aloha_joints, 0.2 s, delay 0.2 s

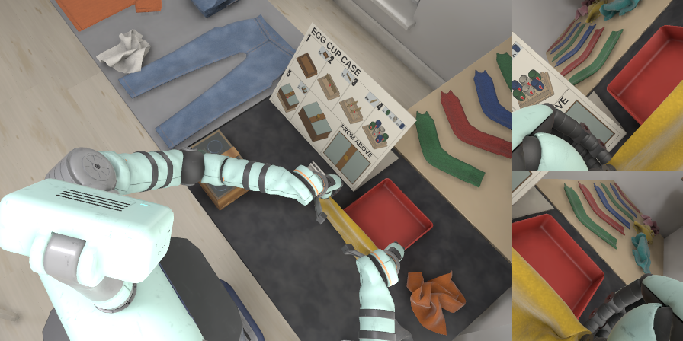R joints 42 43 -47 96 52 -81 76, 539 -185 137, 0 0 -100, 100 3 0, 0, tips 14 38 102, 18 49 104, 4 48 104. L joints 44 13 -41 86 38 -99 83, 533 33 138, 0 0 -100, -100 -3 0, 0, tips 14 -37 102, 17 -48 104, 4 -48 104. Torso joints 320. Base. Camera 122 -228 1228, 24 36 -90, 82 -57 0
[0.761, 0.228, -0.717, 1.495, 0.662, -1.726, 1.455, 0.00, 0.014, -0.037, 0.102, 0.017, -0.048, 0.104, 0.004, -0.048, 0.104, 0.739, 0.742, -0.818, 1.675, 0.903, -1.408, 1.319, 0.00, 0.014, 0.038, 0.102, 0.018, 0.049, 0.104, 0.004, 0.048, 0.104, 0.320, 0.000, 0.000, 0.000]

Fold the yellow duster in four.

[0.678, 0.261, -0.815, 1.547, 0.514, -1.620, 1.516, 0.00, 0.015, -0.047, 0.097, 0.017, -0.040, 0.101, 0.003, -0.046, 0.103, 0.632, 0.741, -0.840, 1.726, 0.704, -1.314, 1.362, 0.00, 0.014, 0.049, 0.097, 0.017, 0.039, 0.100, 0.003, 0.045, 0.103, 0.320, 0.000, 0.000, 0.000]
